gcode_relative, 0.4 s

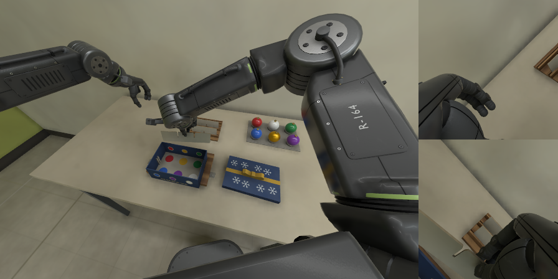R 520 8 140, 1 0 -100, 97 -25 1, 0, tips 12 32 105, 20 42 106, 5 43 106, -8 35 49, -18 34 44. L 637 152 222, 0 -1 -100, -89 46 0, 38, tips 13 -14 104, 20 -64 105, 5 -64 105, -8 -34 56, -18 -33 50. Base. Camera 132 -13 527, 65 -12 -75, -18 -98 0

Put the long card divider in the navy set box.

T1 G91 G1 X-48.2 Y31.5 Z-0.8 A0.0 B0.0 C2.3 S0.0
T2 G91 G1 X-0.2 Y0.6 Z0.0 A0.0 B0.0 C0.0 S38.1
